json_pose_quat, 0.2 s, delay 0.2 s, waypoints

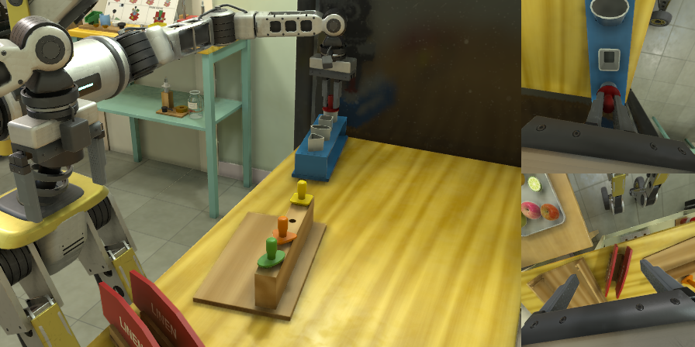R 318 -237 1110, 0 0 -100, 0 100 0, 110. L 345 631 976, 1 1 -100, -100 0 -1, 17. Base. Camera 903 -721 1497, -44 78 -45, 87 50 0
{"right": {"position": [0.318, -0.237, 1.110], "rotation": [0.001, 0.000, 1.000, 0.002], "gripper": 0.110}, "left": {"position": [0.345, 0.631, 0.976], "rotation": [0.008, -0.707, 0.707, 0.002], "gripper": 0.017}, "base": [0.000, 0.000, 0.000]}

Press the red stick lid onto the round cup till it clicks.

{"right": {"position": [0.321, -0.234, 1.111], "rotation": [0.000, 0.000, 1.000, 0.000]}, "left": {"position": [0.344, 0.630, 0.970], "rotation": [0.001, -0.708, 0.707, 0.004], "gripper": 0.009}}
